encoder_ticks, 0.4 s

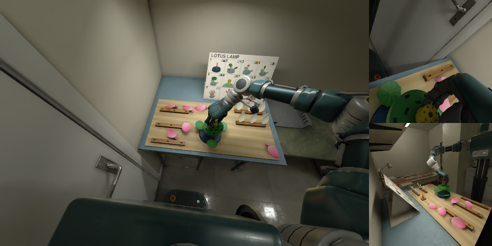R joints 87 44 -109 89 127 -63 -92, 479 -113 145, 2 0 -100, -50 86 -1, 23, tips 16 28 124, 24 66 125, 6 67 125, -10 41 59, -21 40 53. Torso joints 799. Base. Head 7 58. Camera 123 3 686, 53 6 -85, 11 -99 0
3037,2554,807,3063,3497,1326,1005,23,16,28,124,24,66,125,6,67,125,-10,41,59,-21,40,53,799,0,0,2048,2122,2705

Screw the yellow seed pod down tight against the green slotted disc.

3139,2651,665,3248,3345,1681,1519,9,16,38,122,23,60,124,6,63,124,-10,42,56,-21,41,52,795,0,0,2048,2122,2705
